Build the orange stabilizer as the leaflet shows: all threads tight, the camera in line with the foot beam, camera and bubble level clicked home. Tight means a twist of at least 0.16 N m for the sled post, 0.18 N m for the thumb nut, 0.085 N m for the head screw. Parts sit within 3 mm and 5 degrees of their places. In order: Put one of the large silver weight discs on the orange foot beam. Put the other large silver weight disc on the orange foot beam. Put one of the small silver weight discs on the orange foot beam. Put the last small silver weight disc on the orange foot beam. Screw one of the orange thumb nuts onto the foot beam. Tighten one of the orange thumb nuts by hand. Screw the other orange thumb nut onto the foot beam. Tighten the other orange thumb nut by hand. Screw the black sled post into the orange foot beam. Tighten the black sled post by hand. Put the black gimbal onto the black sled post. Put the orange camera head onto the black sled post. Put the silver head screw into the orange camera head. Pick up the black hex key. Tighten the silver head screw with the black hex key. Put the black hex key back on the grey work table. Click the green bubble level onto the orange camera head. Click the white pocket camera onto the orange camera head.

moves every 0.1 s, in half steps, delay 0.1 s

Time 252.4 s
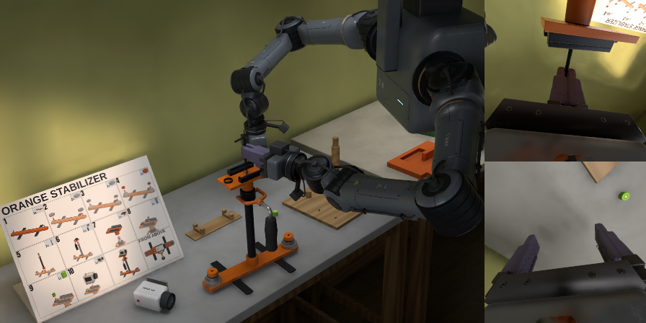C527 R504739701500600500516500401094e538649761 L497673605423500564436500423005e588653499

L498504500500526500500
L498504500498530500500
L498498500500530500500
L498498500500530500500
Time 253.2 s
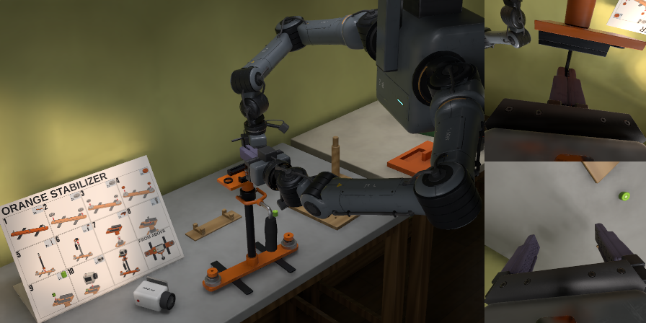C527 R504739701500600500516500401094e538649761 L497674606455500590410501455005e585648499

L498498500500528500500
L498498498500516500500
hold
hold
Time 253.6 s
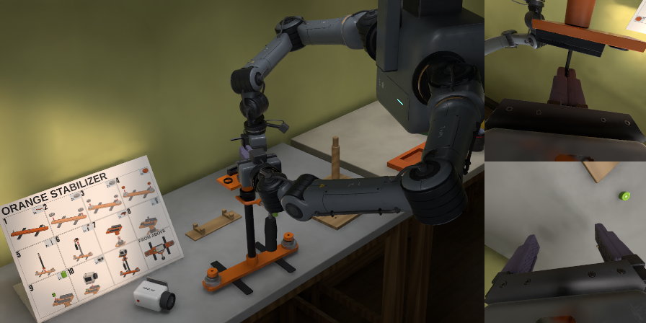C527 R504739701500600500516500401094e538649761 L497674606471500596404501471005e582647500

hold
L498498500500492502500
L498500500500486502500
L500502500500490500500
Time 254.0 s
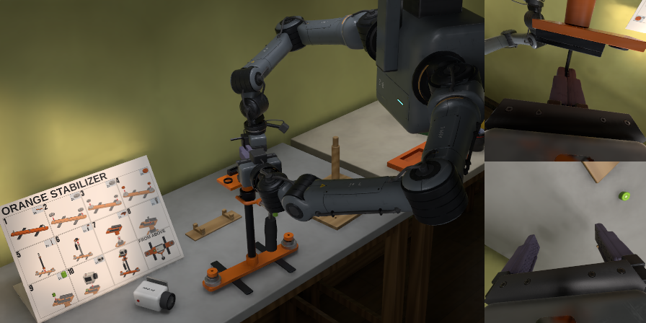C527 R504739701500600500516500401094e538649761 L497674606467500594406500467005e583647500

L498504500
L500504500
hold
hold
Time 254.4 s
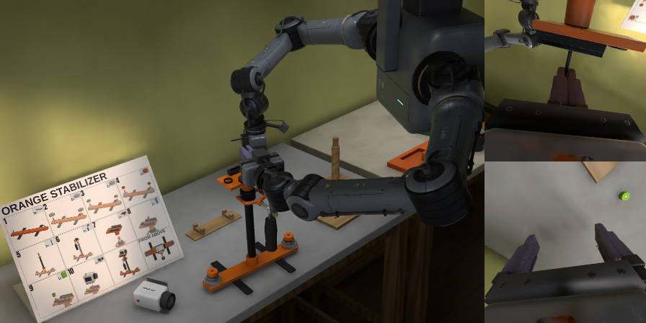C527 R504739701500600500516500401094e538649761 L497674606464500593407501464005e583648500

hold
L498502500
hold
hold
L500502500498500500525
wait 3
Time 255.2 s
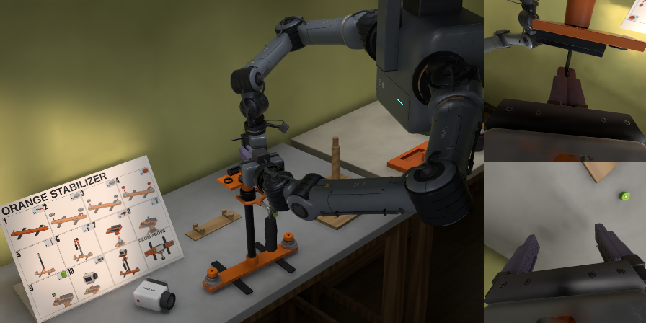C527 R504739701500600500516500401094e538649761 L497674606464500593407500464005e583647500

hold
hold
hold
hold
L512496467498500502500
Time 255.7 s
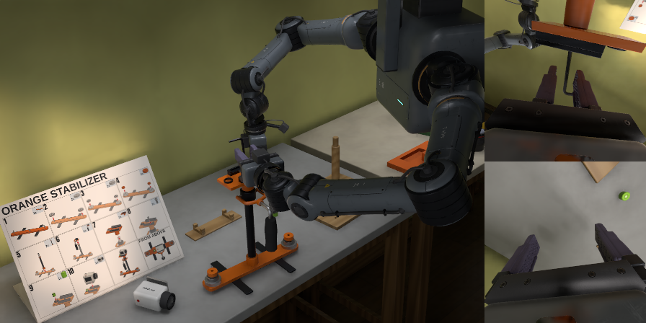C527 R504739701500600500516500401094e538649761 L497674606464500593407500464030e583647500

L525488438493500503506
L520462454473504509500
L506434487455508519500
L496422501445512522500
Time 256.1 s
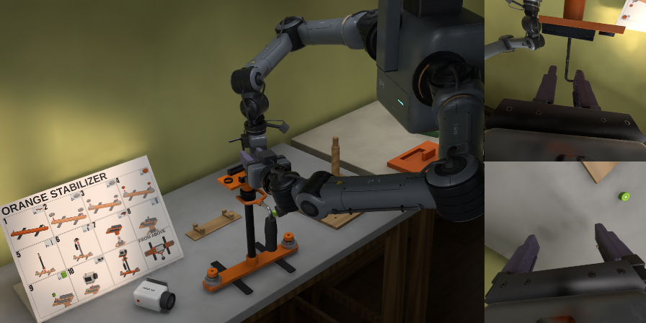C527 R505739701500600500516500401094e538649761 L500668597465511593406490466030e592639496

L498420502445516520500
L500420502445518520500e465428511
L500422502444522519500e453418519
L498422502448526516500e443414531
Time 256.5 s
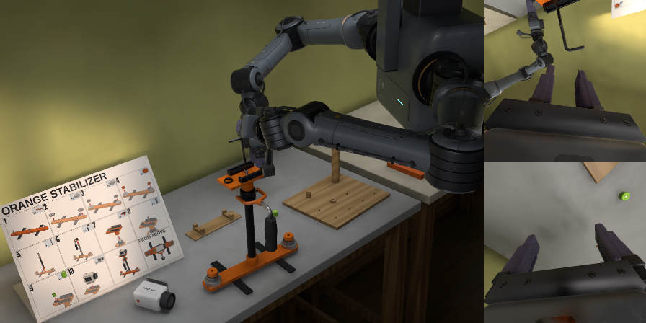C527 R504739701500600500516500401094e538648761 L500650597472544585408463489036e585623498

L496422503450530515500e439404544
L495428507450532513500
L492438514449534512500
L484468525451536509500
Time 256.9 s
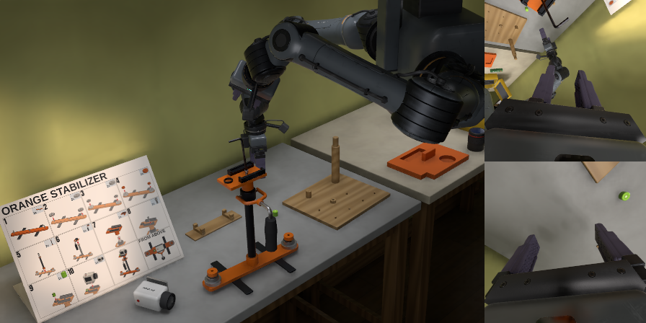C527 R504739701500600500516500401094e538649761 L499634598483571568415455526036e572601511

L476498535452538507500
L479538530454540505500
L486568521454542503500
L494586509457542500500e459458595
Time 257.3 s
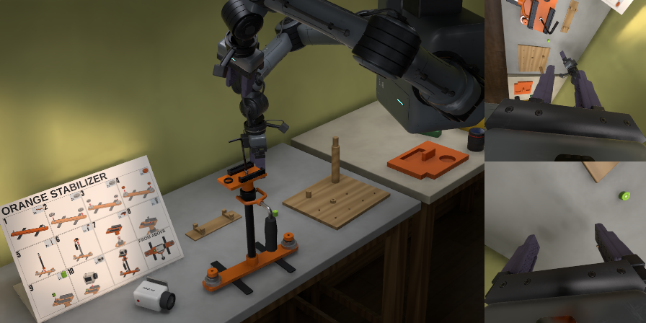C527 R504739701500600500516500401094e538649761 L495637604495591542431467564036e559584533

L496590503459544498500e470458599
L498592498458544494500e467468606
L498584498464542491500e462488603
L498552500479526494500
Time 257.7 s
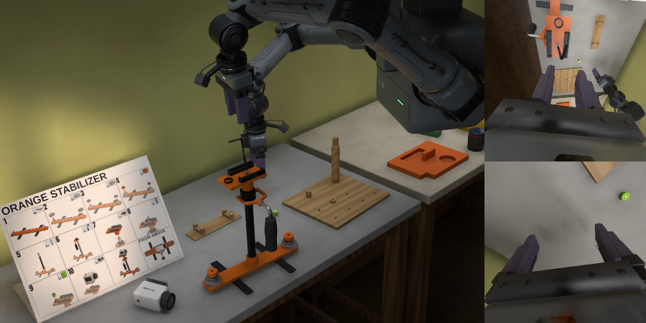C527 R504739701500600500516500401094e538648761 L495658604508599507461497592036e552578556

hold
L502500498
hold
L500506500
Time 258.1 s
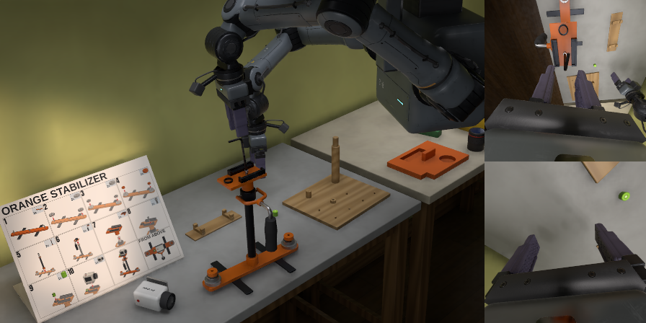C527 R504739701500600500516500401094e538648761 L495661604509600504464500593036e551578558

L502536502496498503500
L507564503494496503500
L507568505
L505558503
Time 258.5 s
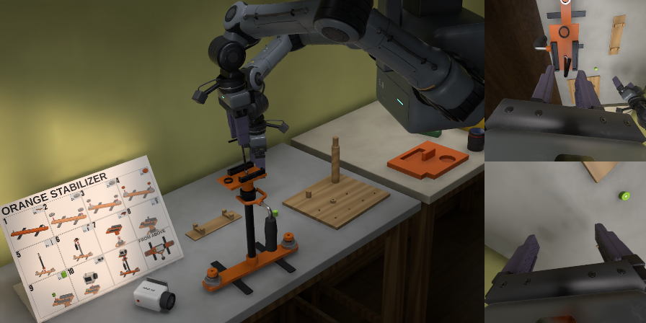C527 R504739701500600500516500401094e538648761 L496670605508600501463502593036e547583557

L502542500
L502526500
L500512502
hold
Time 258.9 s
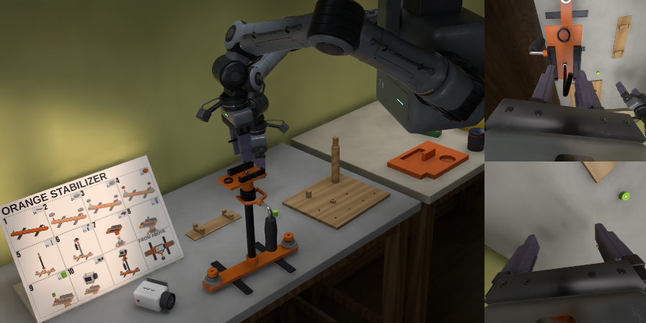C527 R504739701500600500516500401094e538648761 L496678605508600502462501593036e545587555

L500500500
hold
hold
L502500498
L502500498498500500464
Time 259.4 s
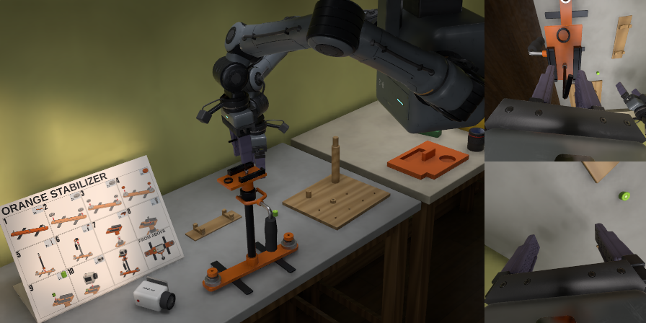C527 R504739701500600500516500401094e538648761 L496679605508600502462501593036e545587555

hold
hold
hold
hold
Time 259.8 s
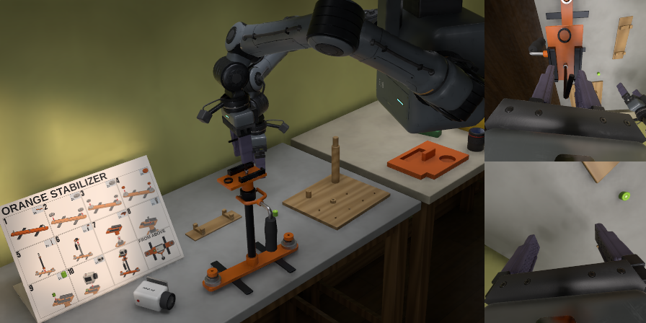C527 R504739701500600500516500401094e538648761 L496679605508600501462502593017e545586556

hold
hold
hold
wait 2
L502500500501500504500
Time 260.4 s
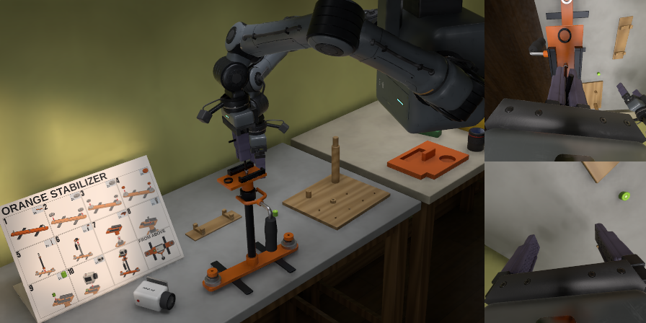C527 R504739701500600500516500401094e538648761 L496679605508600501462502593008e545586556

L504498501500500508500
L504498501500500510500
L504500501500498508500
L502500500499498504500
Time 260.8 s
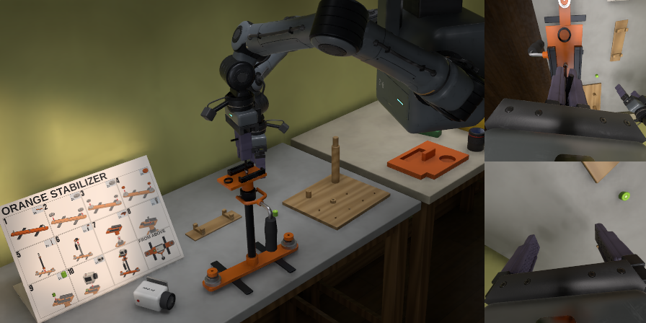C527 R504739701500600500516500401094e538648761 L497678605501600501462500592008e547586553

hold
hold
L500500500500546500500e506486511
L500502500500592500500
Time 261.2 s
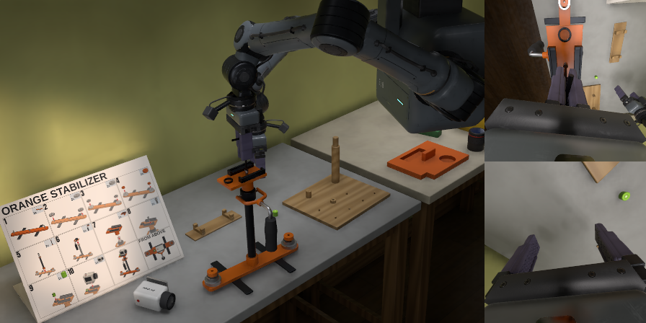C527 R504739701500600500516500401094e538648761 L497678605500600500476500597008e547584553

L500500500500606500500
L500500500500606500500e514474518
L502500500500606500500
L502500498500606500500
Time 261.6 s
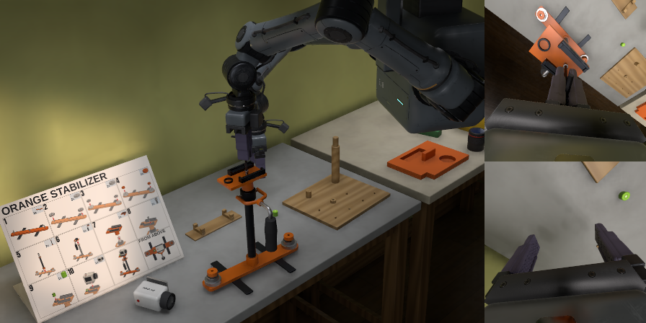C527 R504739701500600500516500401094e538648761 L497678605500600500563500578008e550579558

L500500498500606500500e505492505
L500500500500606500500e500502498
L500500500500606500500e500500500
L500500500500606500500e500502498
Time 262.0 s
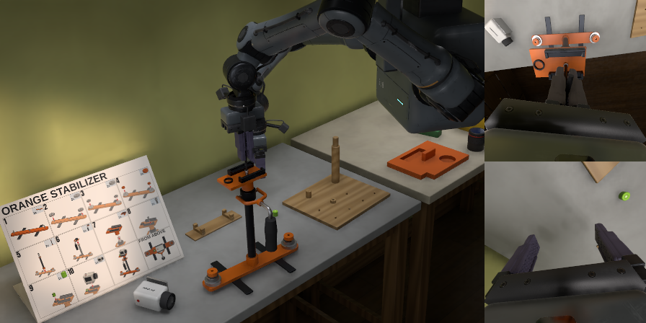C527 R504739701500600500516500401094e538648761 L497678605500600500599500517008e551578558

L500500500500606500500e500500500
L500500500500606500500e500500500
L500500500500606500500
L500500500500606500500
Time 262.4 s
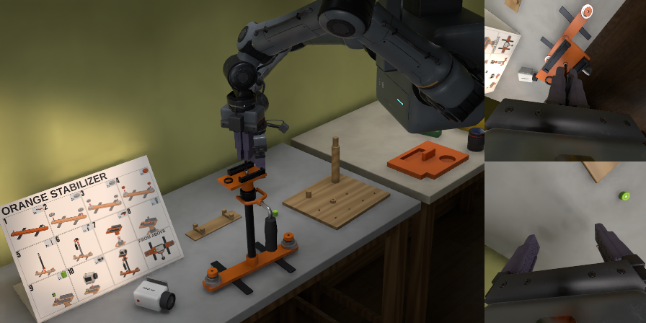C527 R504739701500600500516500401094e538648761 L497678605500600500580500439008e551577559

L500500500500606500500
L502500500500600500500e516472534
L502500500500562500500
hold
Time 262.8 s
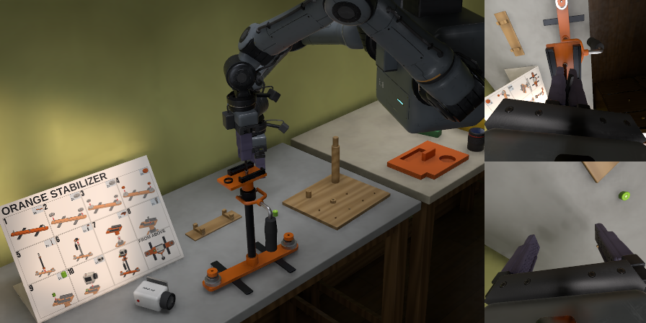C527 R504739701500600500516500401094e538648761 L497678605500600500524500403008e555572564

hold
L500500500
hold
L500500500500490500500
L500500500500482500500
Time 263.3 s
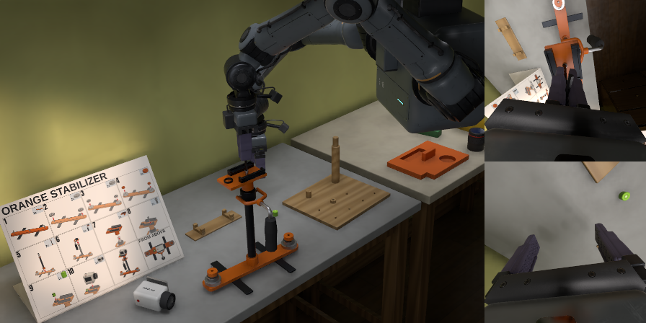C527 R504739701500600500516500401094e538648761 L497678605500600500526500403008e554572564

L500498500500488500500
L500494498
L500492498
L500492500500492498500
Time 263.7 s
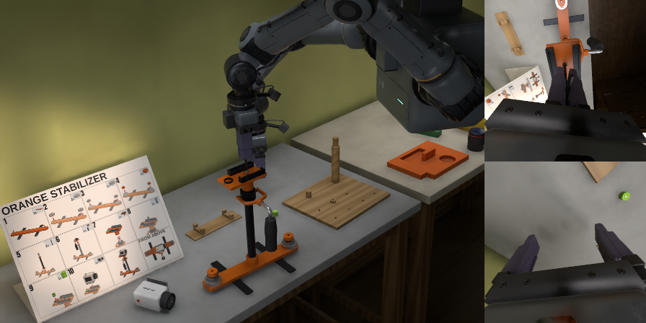C527 R504739701500600500516500401094e538648761 L497677605500600500532500405008e555572563

L500496500500454498500
L500500500500416500500
L500500500500400500500
L500500500500398500500e483530473
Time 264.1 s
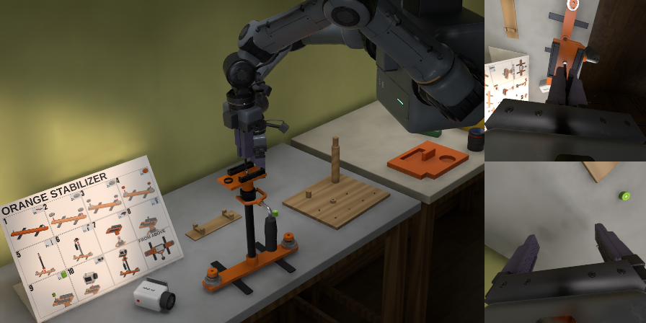C527 R504739701500600500516500401094e538648761 L497677605500600500576500435008e553575560

L500500502498398500500
L502500500500396500500
L500500500500396500500
L500500500500396500500
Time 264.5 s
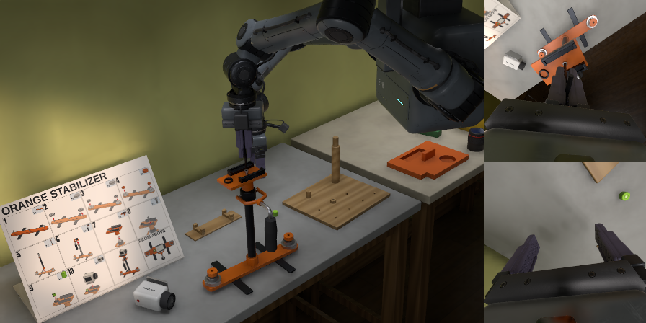C527 R504739701500600500516500401094e538648761 L497677605500600500600500510008e549582555

L500500502500396500500
L502500500500396500500
L500500500500398500500e493512495
L500500500500398500500
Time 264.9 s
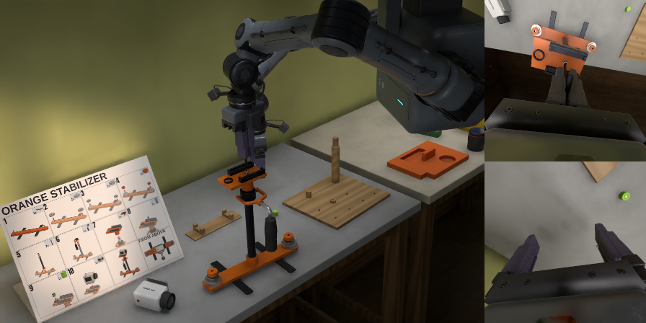C527 R504739701500600500516500401094e538648761 L498677605500600500562500578008e547586552

L500500500500396500500
L500500500500396500500e493514495
L500500502500396498500e496502503
L498500502500396500500e501494506
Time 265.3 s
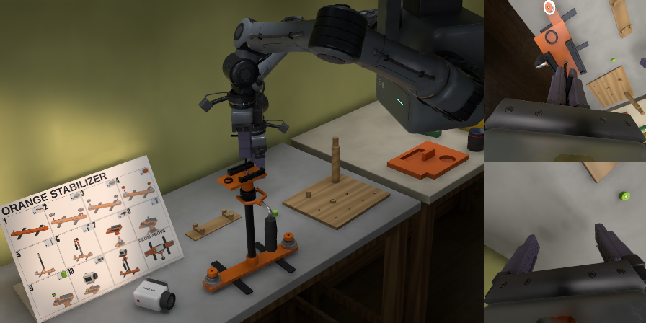C527 R504739701500600500516500401094e538648761 L498677605500600500487500599008e546589551

L498500500500396500500
L500500500500396500500e500498502
L500500500500396500500
L500500500500396500500e503496504
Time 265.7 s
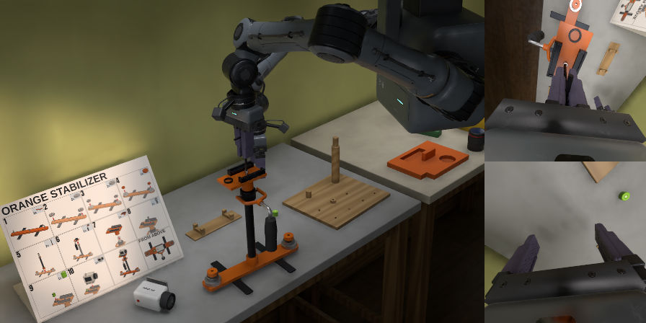C527 R504739701500600500516500401094e538648761 L497677605500600500419500559008e545589550

L500500498500396498500e503496504
L500498500500398500500e500498502
L498500500500398500500e500500500
L500500500500396500500e498504498
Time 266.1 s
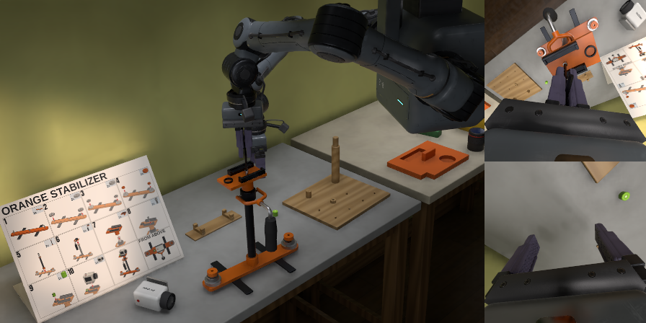C527 R504739701500600500516500401094e538649761 L497677605500600500401500483008e546588551

L500500500500396500500e500500500
L500500498500402500500
L500500498500440500500
L500500500
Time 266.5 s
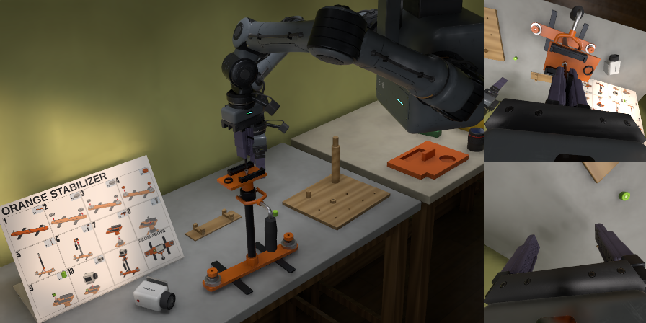C527 R504739701500600500516500401094e538649761 L497677605500600500433500426008e545590550

L500500500500498500500
hold
hold
L500500502
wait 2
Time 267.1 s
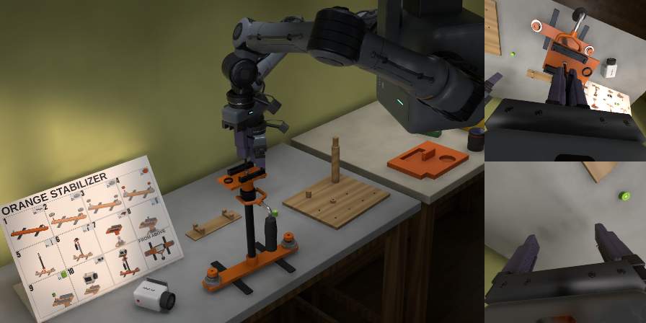C527 R504739701500600500516500401094e538649761 L497677605500600500433500426008e545590550

hold
L500504500
L500506500
L500508500e500498502
L500508500
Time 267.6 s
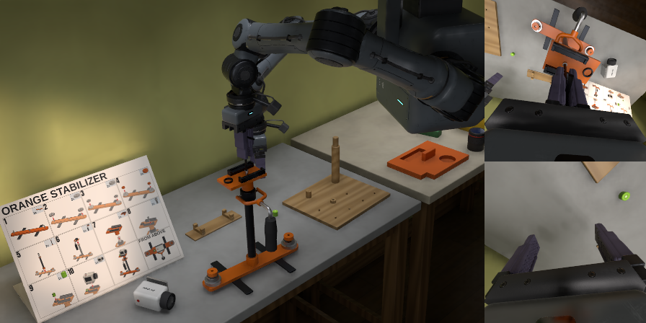C527 R504739701500600500516500401094e538649761 L497678605500600500433500426008e545590551

hold
hold
L500500500500544500500
L500500502500590500500
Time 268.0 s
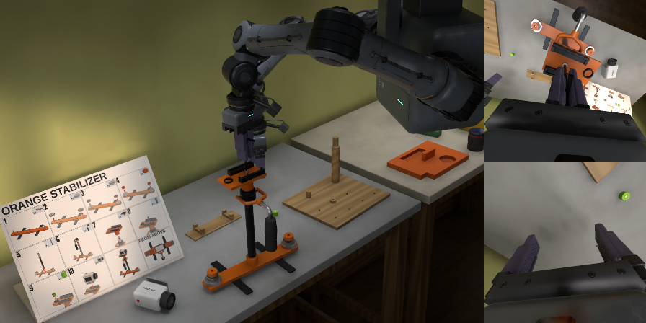C527 R504739701500600500516500401094e538649761 L497679605500600500430500429008e545590551

L502500502500604500500e510476512
L502500500500606500500
L500500500500606500500
L500500500500606500500e512474518
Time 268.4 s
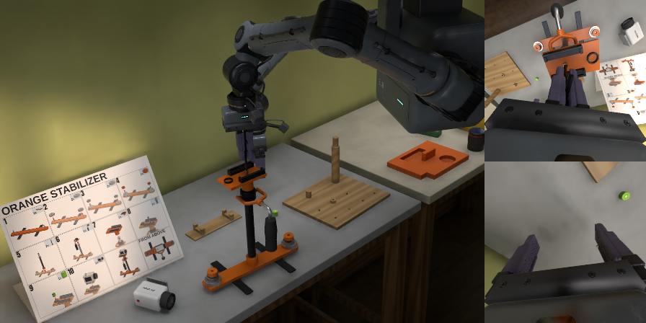C527 R504739701500600500516500401094e538648761 L497679605500600500400500502008e547585553

L500500500500606500500
L500500500500604500500
L502500500500604500500e514476518
L502500500500606502500
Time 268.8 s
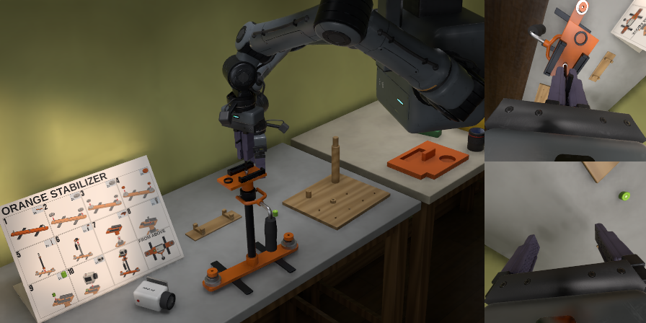C527 R504739701500600500516500401094e538648761 L497679605500600500433500574008e550579557

L500500500500606502500e505492505
L500500500500606500500e500502498
L500500500500606500500e500500500
L500500500500606500500e500502498
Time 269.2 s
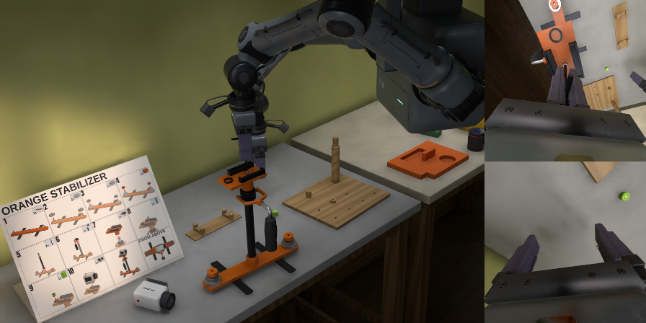C527 R504739701500600500516500401094e538648761 L498679605500600500509500600008e551578558

L500500500500606500500
L500500500500606500500e500498500
L500500500500606500500e500500498
L500500498500606500500e500502498
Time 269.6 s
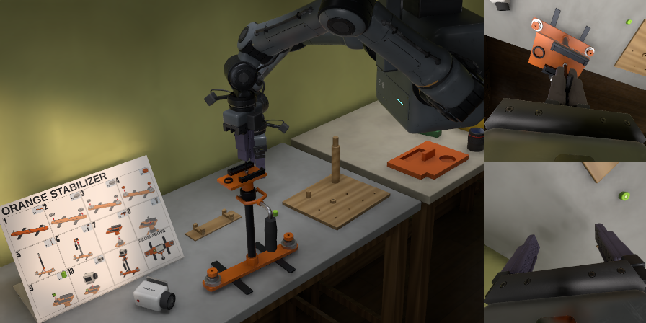C527 R504739701500600500516500401094e538648761 L498679605500600500579500562008e551578558

L500500498500606500500e500502498
L500500500500606500500e500500502
L500500500500606500500e498502500
L500500500500606500500
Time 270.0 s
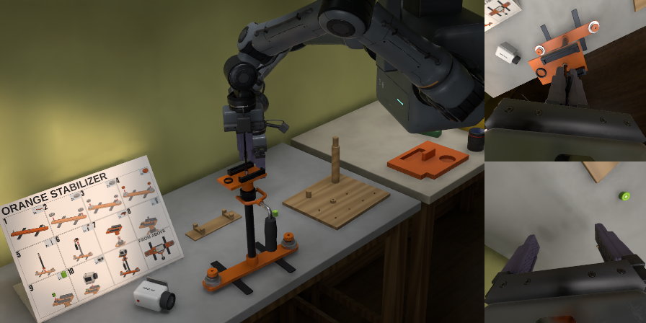C527 R504739701500600500516500401094e538648761 L498679605500600500599500484008e551578558

L500500500500606500500
L500500500500606500500
L500500500500604500500
L498500500500598500500e516476534
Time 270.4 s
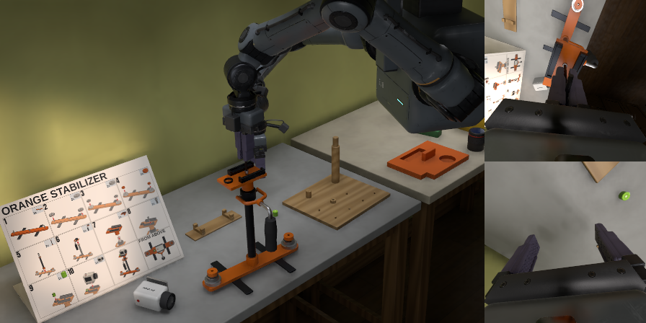C527 R504739701500600500516500401094e538648761 L497679605500600500556500417008e553574562

L498500500500560500500
L500500500500520500500
hold
hold
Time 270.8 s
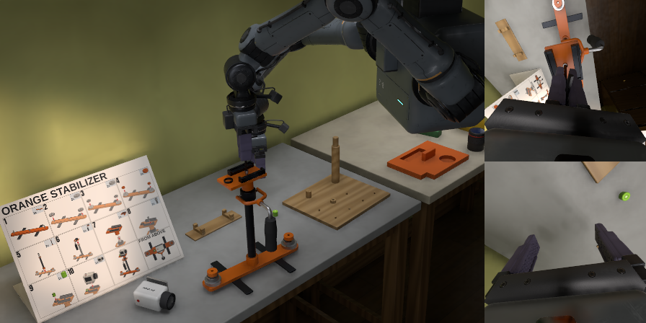C527 R504739701500600500516500401094e538649761 L497679605500600500521500402008e555572565

L500500500500490500500
L500500500500482500500
L500496500500486500500
L500494500
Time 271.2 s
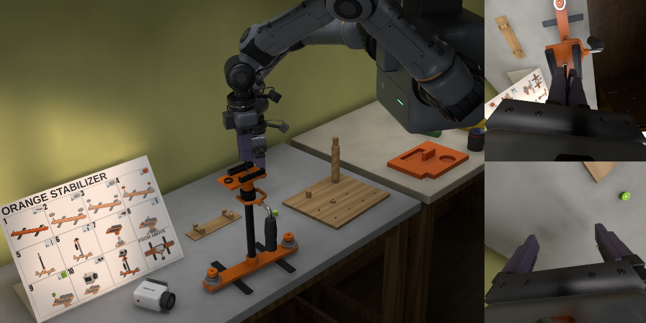C527 R504739701500600500516500401094e538649761 L497679605500600500529500404008e555572565

L500492500
L500492500500494500500
L500496500500456500500
L500498500500416500500
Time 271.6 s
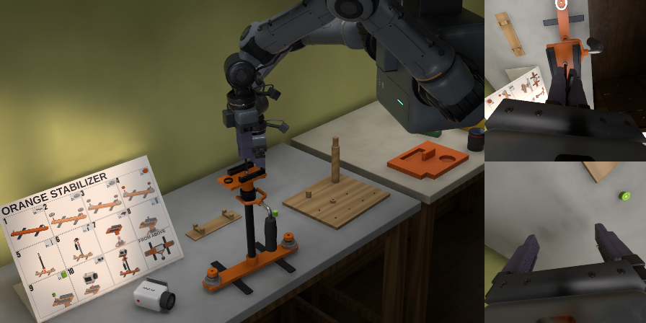C527 R504739701500600500516500401094e538649761 L497677605500600500537500407008e555572564

L500500500500400500500
L500500500500396500500e478532470
L500502500500396500500
L500500498500398500500
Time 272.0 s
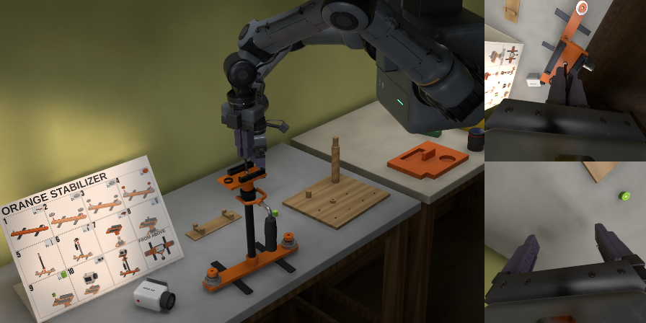C527 R504739701500600500516500401094e538648761 L497677605500600500591500459008e551578557

L500500500500398500500
L500500500500396500500
L500500500500396500500
L500500500500396500500
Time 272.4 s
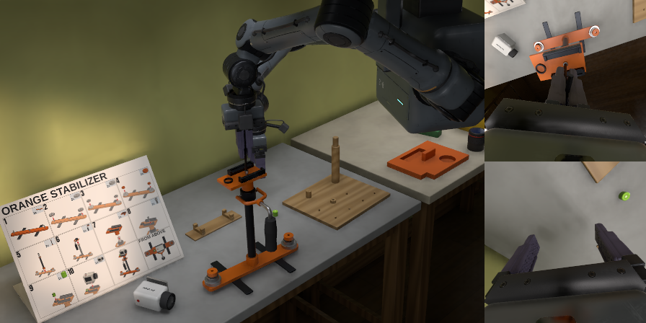C527 R504739701500600500516500401094e538648761 L497677605500600500593500537008e548584553

L500500500500396498500e493514493
L500500502500398498500
L500500502500398500500e493514493
L500500500500396500500
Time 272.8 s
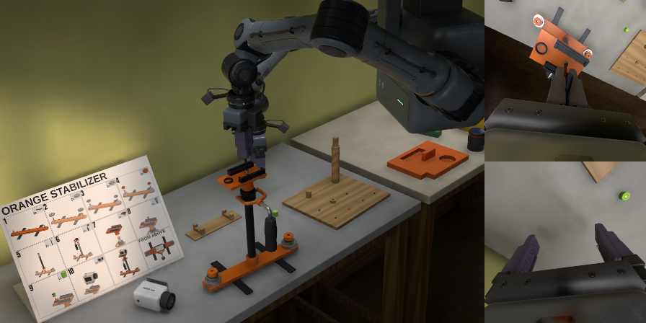C527 R504739701500600500516500401094e538648761 L497677605501600500538500593008e546587551

L500500498500396500500e495512495
L500500500500396500500e502498502
L500500500498396500500e503494504
L500500500500396500500e498502500
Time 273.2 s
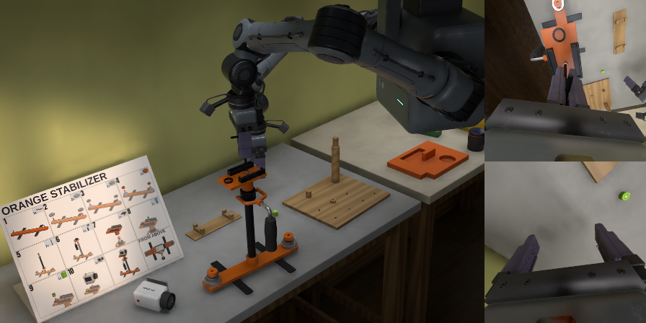C527 R504739701500600500516500401094e538649761 L497677605500600500459500591008e546588551

L500500500500396500500e500500500
L500500500500396500500e500500500
L500500500500396500500e500496502
L500500500500396500500
